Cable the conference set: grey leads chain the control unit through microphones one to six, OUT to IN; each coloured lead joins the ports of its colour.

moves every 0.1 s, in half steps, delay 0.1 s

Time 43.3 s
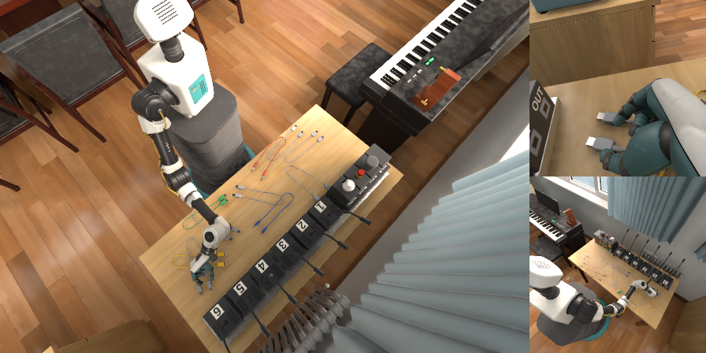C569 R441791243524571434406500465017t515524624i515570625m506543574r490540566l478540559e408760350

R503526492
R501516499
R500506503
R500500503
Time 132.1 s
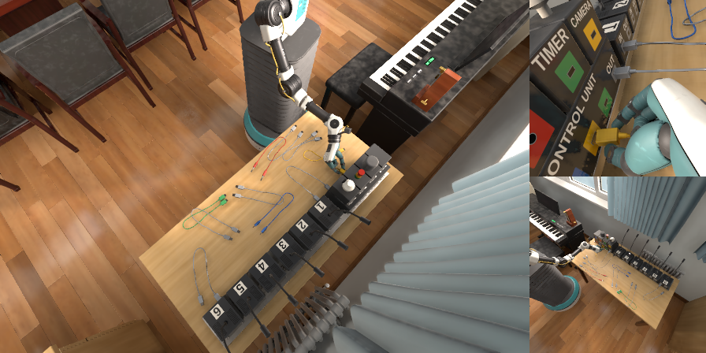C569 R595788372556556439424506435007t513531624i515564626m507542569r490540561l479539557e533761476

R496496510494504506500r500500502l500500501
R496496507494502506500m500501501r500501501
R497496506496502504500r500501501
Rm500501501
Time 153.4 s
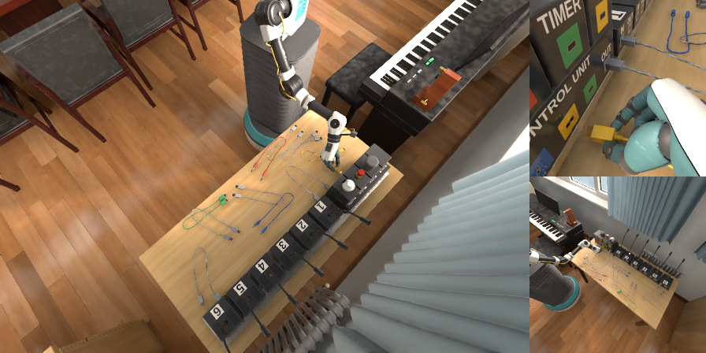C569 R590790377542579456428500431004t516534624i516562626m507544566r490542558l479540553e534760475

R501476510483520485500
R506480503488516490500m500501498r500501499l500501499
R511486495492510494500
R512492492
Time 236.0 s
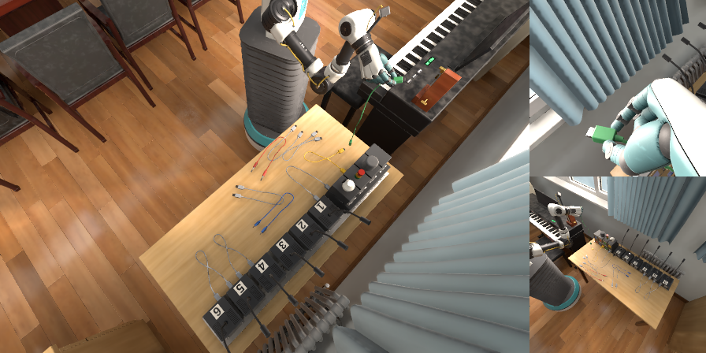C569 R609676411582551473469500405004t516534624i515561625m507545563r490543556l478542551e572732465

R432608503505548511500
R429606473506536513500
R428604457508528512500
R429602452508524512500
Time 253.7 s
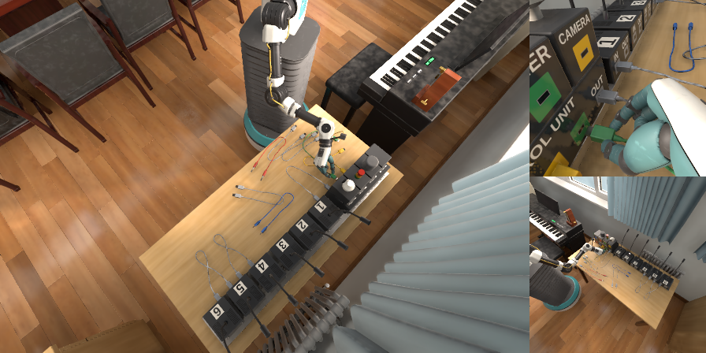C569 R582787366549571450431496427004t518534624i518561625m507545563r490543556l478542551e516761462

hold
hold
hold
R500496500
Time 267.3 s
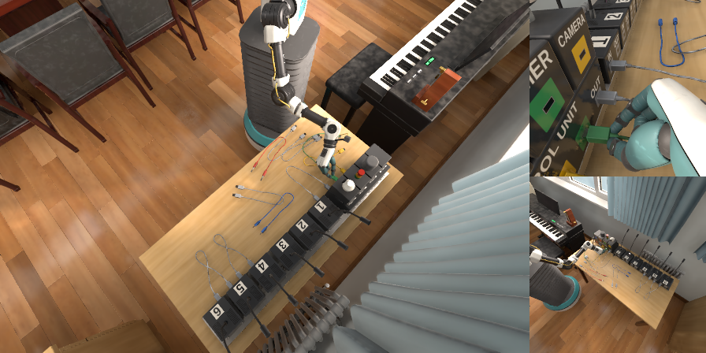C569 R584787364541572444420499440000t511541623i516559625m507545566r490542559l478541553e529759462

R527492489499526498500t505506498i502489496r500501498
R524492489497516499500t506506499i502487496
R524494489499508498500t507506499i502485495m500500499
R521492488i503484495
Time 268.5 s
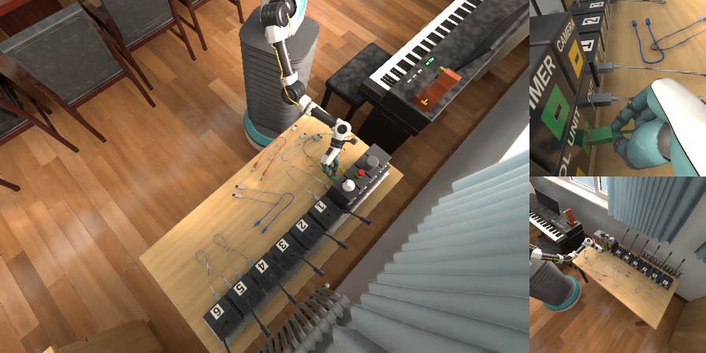C569 R585787364532572438411499454000t509545621i516562626m507545563r490543557l478542551e537757462

R504498507
R507496507
hold
hold
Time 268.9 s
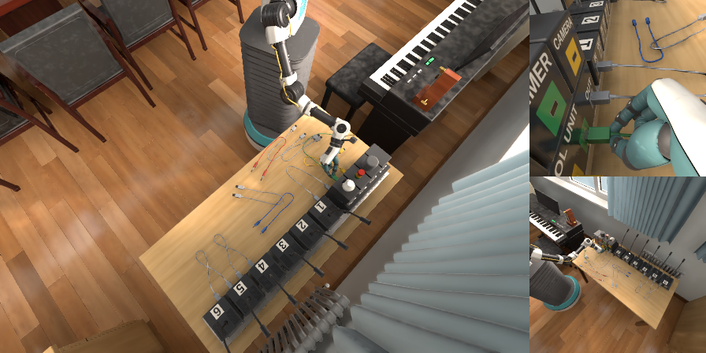C569 R585787365532572438412499453000t511543622i516559625m507545563r490543557l478542551e536758463

R509496496
R514494493
R518494490
R520492487
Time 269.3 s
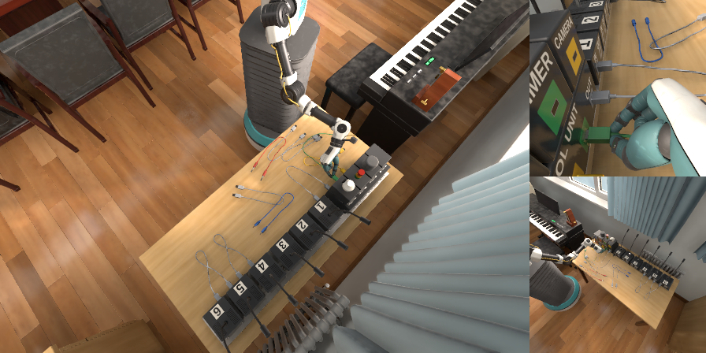C569 R585787365531572439411499454000t510544622i516559625m507545563r490543557l478542551e537757463

R522492485
R522492485
R523494487
R519496489
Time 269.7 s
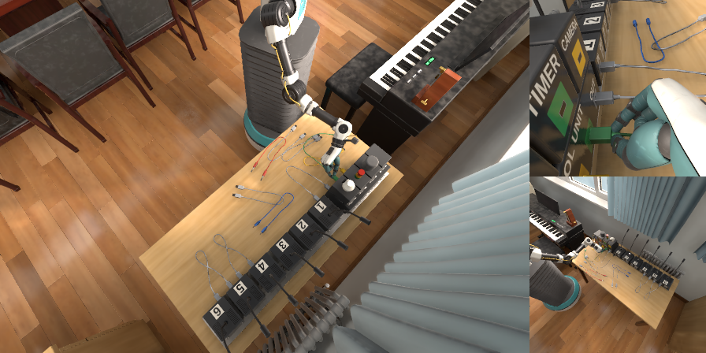C569 R586786364531572438411499454000t510544621i516560625m507545563r490543557l478542551e539756462

hold
hold
hold
R509498492499498498500
R500496493t506500500i502490497m500500502r500499501l501499501
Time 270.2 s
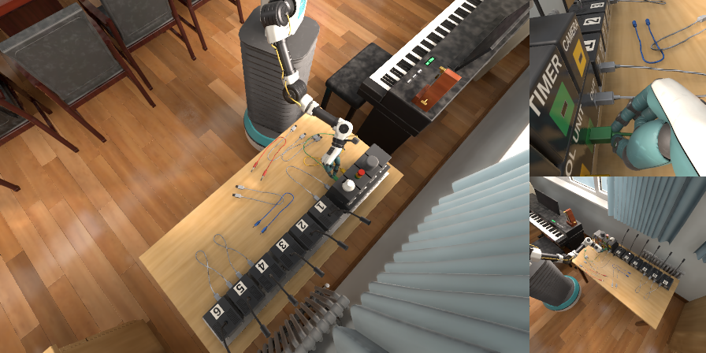C569 R586786364531572438411499454000t510545621i516560625m507545563r490543557l478542551e539756462

R494496494498500501500t505489502i500501499m500500504r500498504l501497503
R492494496t505482503i499508500m500499509r500498508l501498507
R491482501t505482503i499511501
R487468513t506481503l500500504
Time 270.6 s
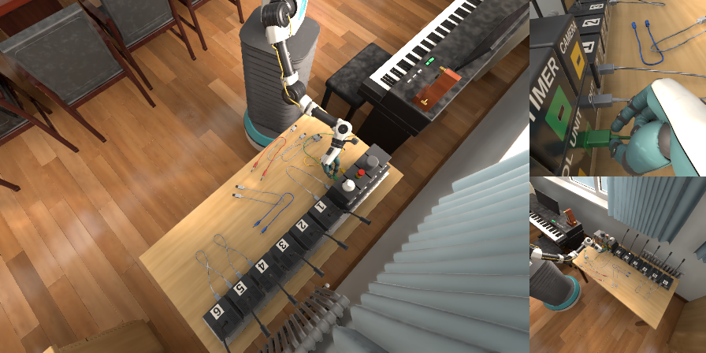C569 R585786364531572438411498454008t511532623i515566625m507543571r490541564l479539557e537757462

R474446532t507485502i500503500m499500502r500500502
R458436552500496500500t501497501m499500502l500500501
R458446567500484500500t499503500
R469470572500470500500m500500501
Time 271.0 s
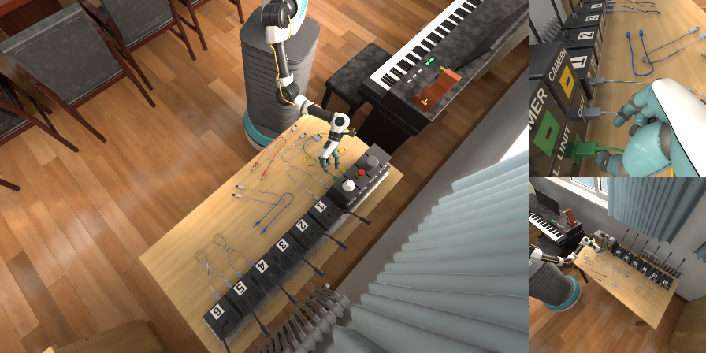C569 R579776372533572439413499451020t516522625i515569625m506543574r490541566l479539559e526761464

R485490571499462498500
R493496568499458498500
R496500565499458498500i500499500
R497502563500460500500
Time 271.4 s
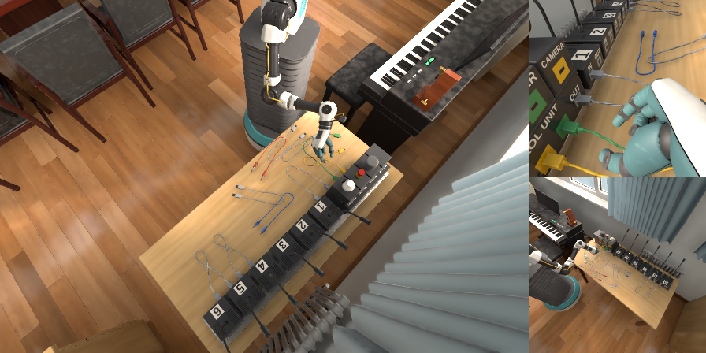C569 R577775385548572449428499430017t515524625i515569625m506543574r490541566l479539559e507764468

R499502552500466500500
R500500539502474499500
R500500522501484497500
R500498510
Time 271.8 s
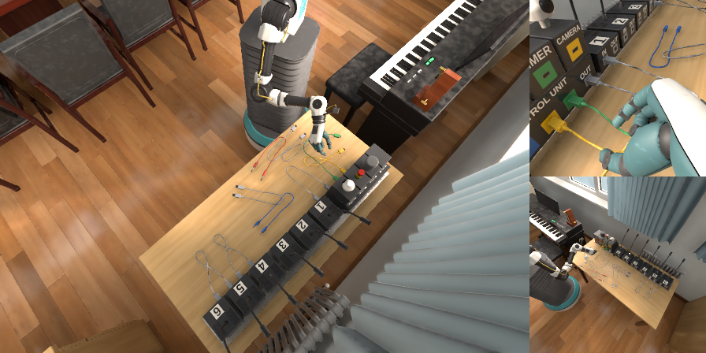C569 R577776393557571459442500419017t515524625i515569625m506543574r490541566l479539559e496763470

hold
hold
B496502504
B485507516
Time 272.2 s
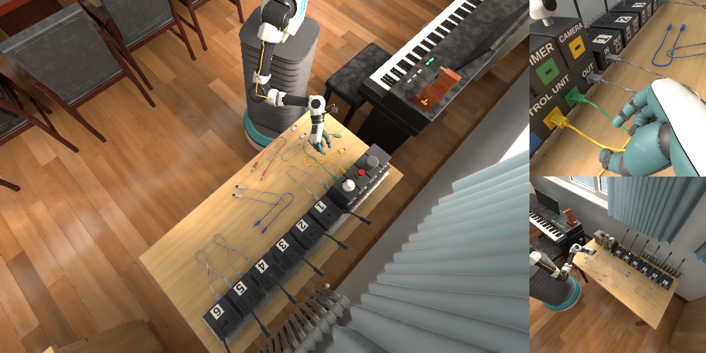C569 R577776393558571460443500418017t515524625i515569625m506543574r490541566l479539559e495763470

B469513531
B457517543
B453519546
R496494505498500501500 B458518542
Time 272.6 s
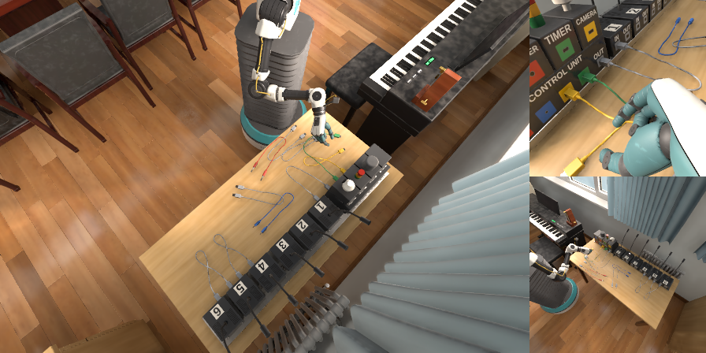C569 R582775412562571466452500412017t515524625i515569625m506543574r490541566l479539559e492763479

B470513530
B487505514
hold
hold
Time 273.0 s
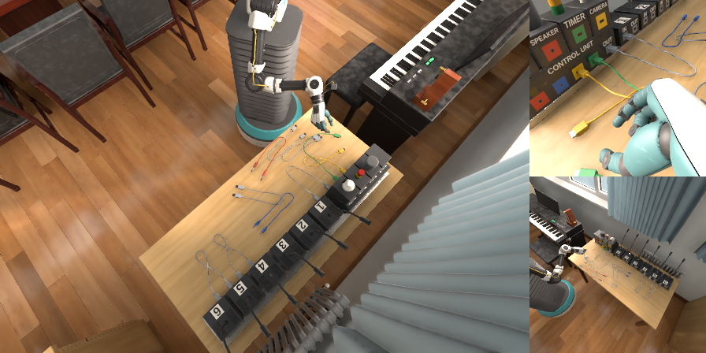C569 R584776422563571469457499410017t515524625i515569625m506543574r490541566l479539559e492763484

hold
hold
hold
hold
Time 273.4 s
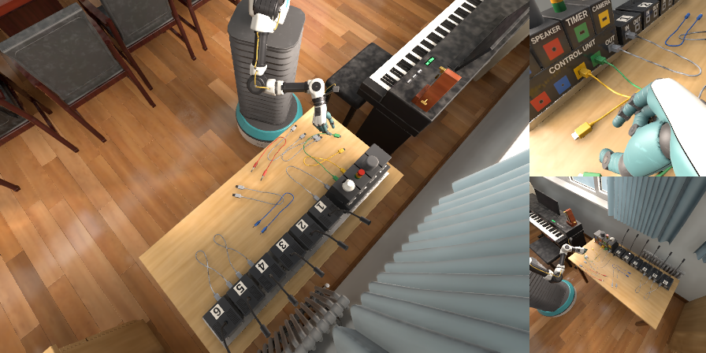C569 R584776421563571469457499410017t515524625i515569625m506543574r490541566l479539559e492763484

hold
hold
hold
hold
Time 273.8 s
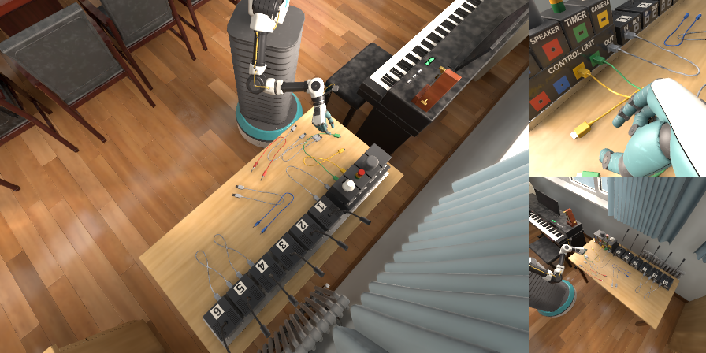C569 R584776421563571469457499410017t515524625i515569625m506543574r490541566l479539559e491763484

hold
R499502512500494500500
R498510519500488500500
R496522530500480500500
R499528536501476497500
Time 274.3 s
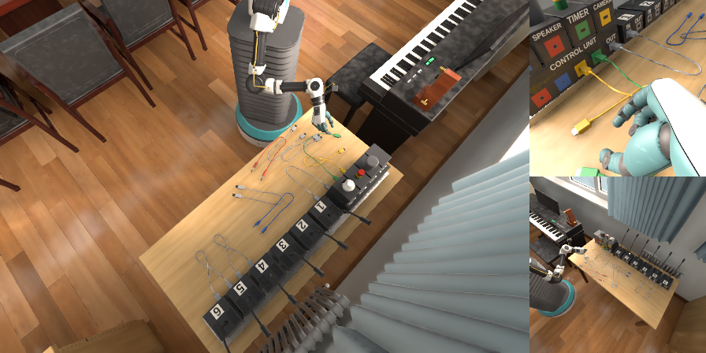C569 R584778423564571472461499408017t515524625i515569625m506543574r490541566l479539559e488763484

R502532532501478497500
R503528521499486498500
R502518510500494500500
hold
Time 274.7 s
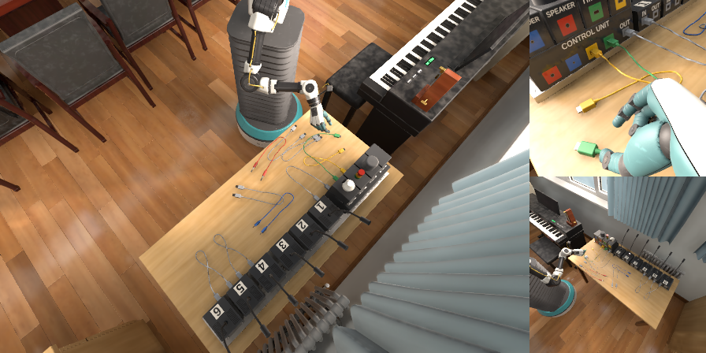C569 R584784428568571480472500404017t515524625i515569625m506543574r490541566l479539559e483763487

hold
R501496502
hold
R507500501
R518508496
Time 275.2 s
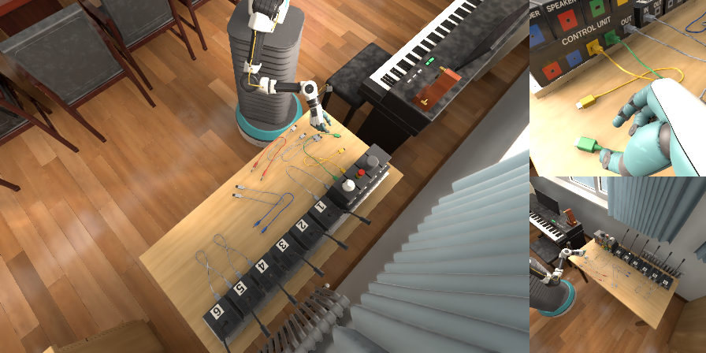C569 R585784428568571481473500404017t515524625i515569625m506543574r490541566l479539559e484763487

R531522490
R542534487
R542540487
R533538491
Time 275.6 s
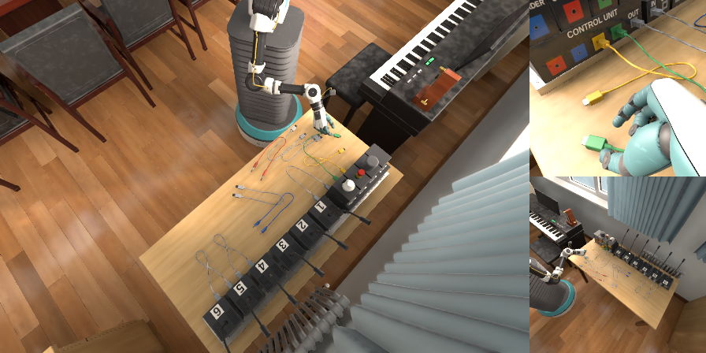C569 R591790426568571481473500404017t515524625i515569625m506543574r490541566l479539559e492766491

R518532496
R509524500
R503512501
R499504503
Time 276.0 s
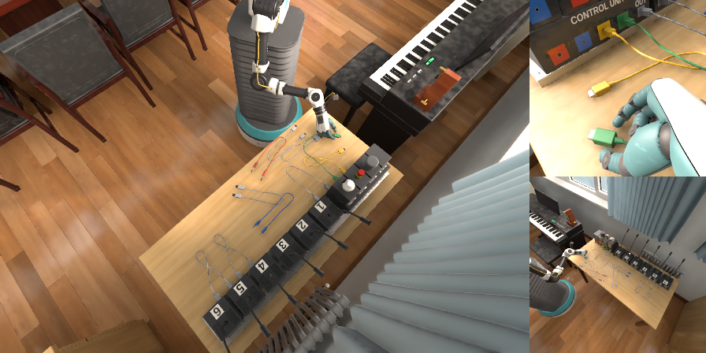C569 R594796425568571481473500404017t515524625i515569625m506543574r490541566l479539559e496768493

hold
hold
hold
Rt499505500i500496500
hold
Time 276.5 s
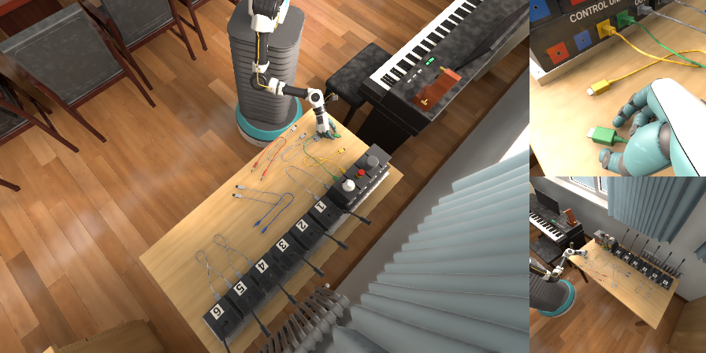C569 R594796425568571481473500404016t516525625i515568625m506543574r490541566l479539559e496768493

R500498500t499505500i500495500
Rt499505500i500495500
Rt499505500i500495500
Rt499506500i500495500
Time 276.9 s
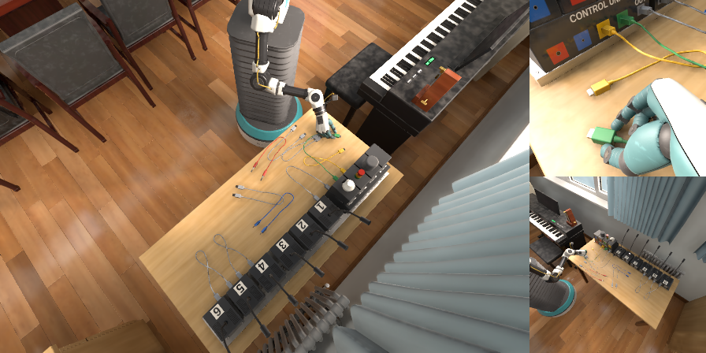C569 R594796425568571481473500404007t516531625i516562626m506543574r490541566l479539559e496768493

Rt499502499i500499499
Rt499509497i501492497m500500499r500500499l500500499
Rt501517494i503484494m500500497r500500497l500500497
Rt500513496i502489497l501500497
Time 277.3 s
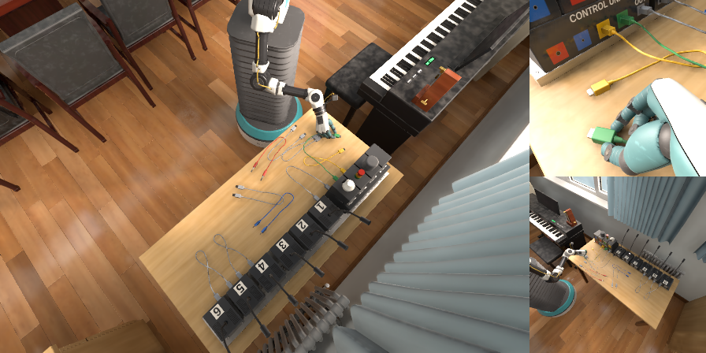C569 R594796425568571481473500404005t516532624i516560625m506544573r490541564l478539558e496768493

R501494502t499509497i501491497m500500497r500500497
R499482503m500500497r500500497l501501498
R498464501t500509497i501491497m500500497l501501498
R489436496500506500500m500500497r500500497l500500498
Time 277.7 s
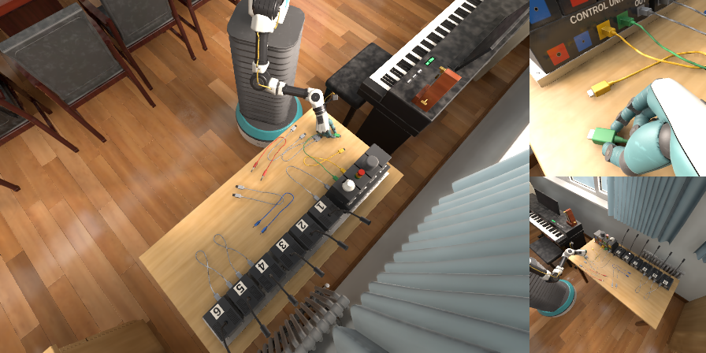C569 R594793425568571481472500404005t515532624i516560625m506544569r490541561l479540555e495767492

R479410488500510500500m500500497l500500498
R469394481498514501500m500500497r500501497l500500498
R462392476498516501500
R458392471500520500500t502512497i502489497m500500497r499501498l500501499
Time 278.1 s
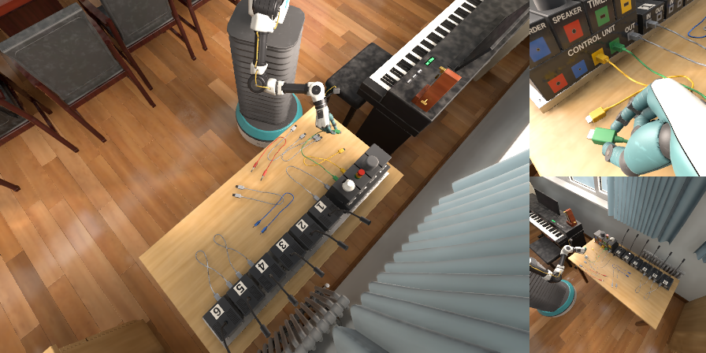C569 R589776422566571475465500406005t515532624i516560625m506544566r491541558l479540552e492763483

R455394465500522500500t502514496i502487496l500501499
R456404452500524500500t502516495i502485495m500501498r499501499
R459420435500528500500t502518494i503483493l500501499
R469446413500530500500t502515495i503485495m500501499r500501499
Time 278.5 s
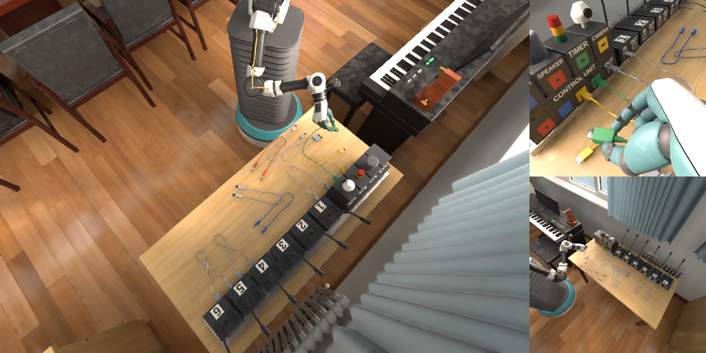C569 R580758412562571465451500413005t516533624i516560625m506545563r490542556l478541551e488749466

R481476401500530500500t501509498i501492498r500501499
R492504391498528501500
R499524393498524501500t501510497i501490496
R506536394498522501500t501512496i502487495
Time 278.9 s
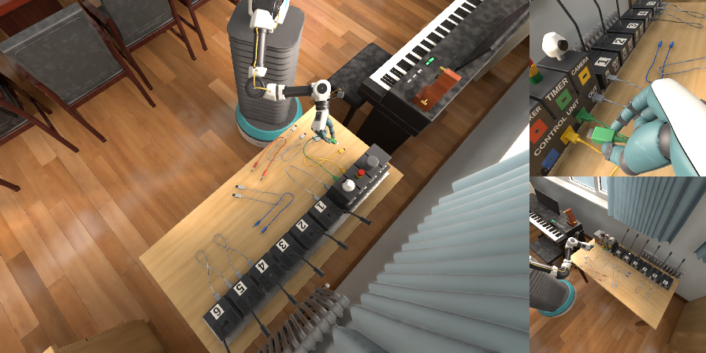C569 R577758391554571455436500423006t516533624i515561625m506545563r490543556l478542551e495746461

R514538397500520500500t501514495i502485495
R527536410500514500500t502517494i503484494
R537532428498508501500t502519494i503482494
R538520454t502520493i504480492
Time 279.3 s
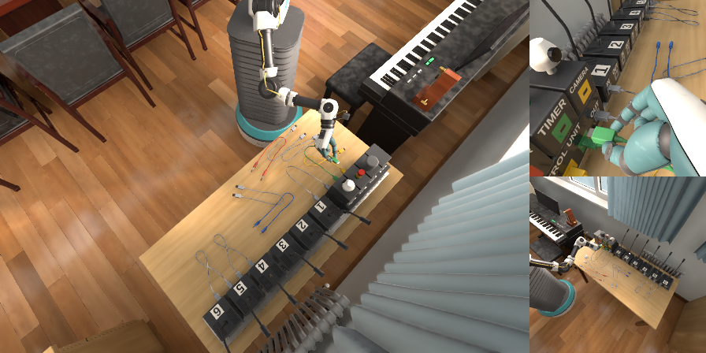C569 R581765373549571450428500430005t516533624i516561625m506545562r490543556l478542551e513748463

R530508473
R517500490
Rt502517494i501483493
Rt501510497i499489496
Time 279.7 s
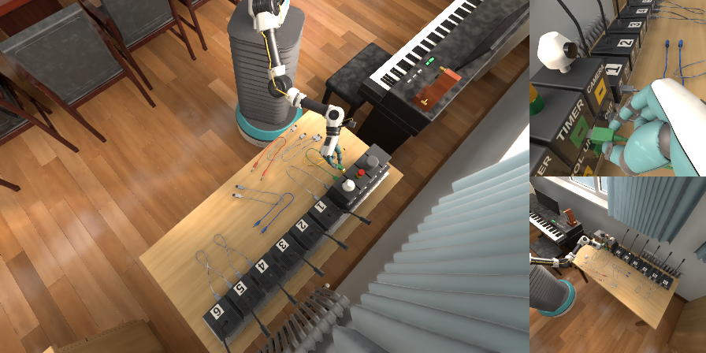C569 R585766369549571449428499430005t516533624i518560625m506545562r490543556l478542551e520747464

Rt501508498i499491497
hold
hold
R501496502
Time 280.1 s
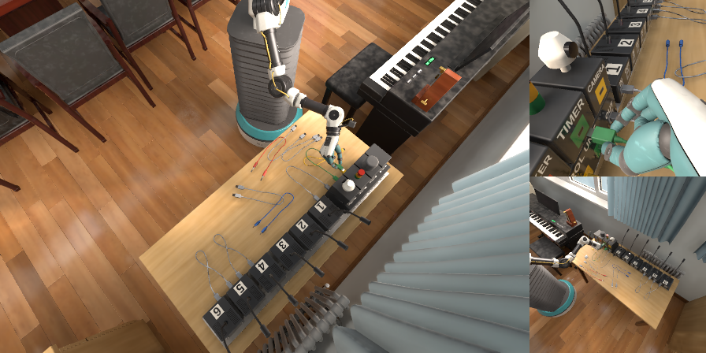C569 R585766369549571449428499430006t516532624i516561625m506545562r490543556l478542551e521747464

R502496499499498498500
R505496496
R504496494497496499500
R506496495
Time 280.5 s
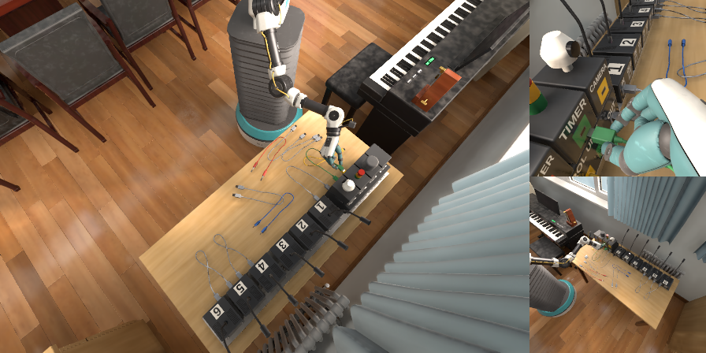C569 R586766368550570449429500429006t516532624i516561625m506545562r490543556l478542551e521747464

R505496496
R505496497
R504494498
R502496499499502498500
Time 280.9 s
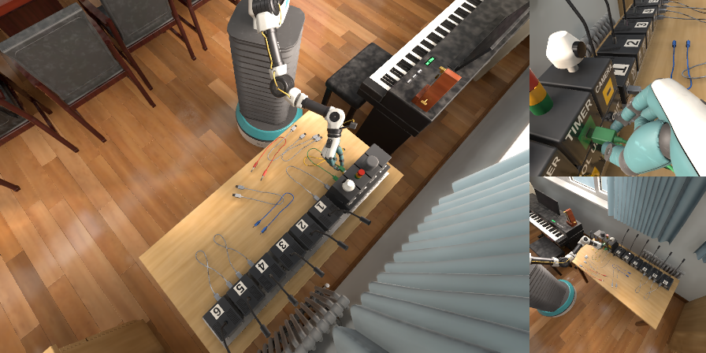C569 R588767367550570449430499429006t516532624i516561625m506545562r490543556l478542551e523746464

R504496498501504497500
R504496498
Rt502512497i502489497
Rt502514496i502487496
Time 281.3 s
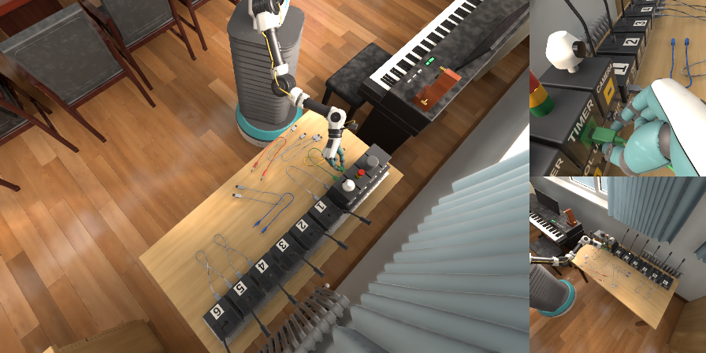C569 R588767367550570449428500430006t515533624i515561625m506545562r490543556l478542551e524746464

Rt503516495i503485495
Rt503517494i503482493
R500496500499502498500t504524490i504475489
R504496500500506496500t504525490
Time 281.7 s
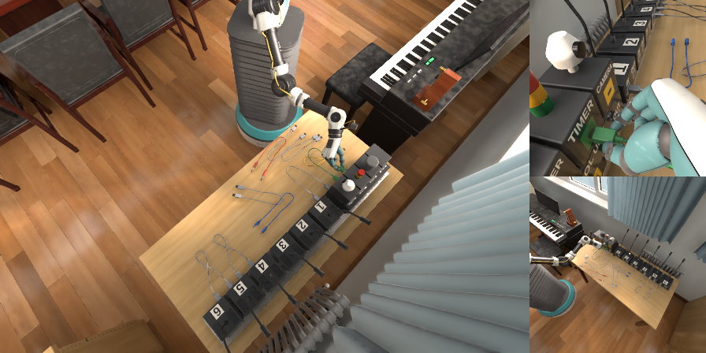C569 R588767367550570449428500430004t516534624i517561625m506545562r490543556l478542551e525746464

R506496499501508493500i503474488
R511494499500510491500i501473488
R512496497502512490500
R514496496504514489500t507524490i503474488
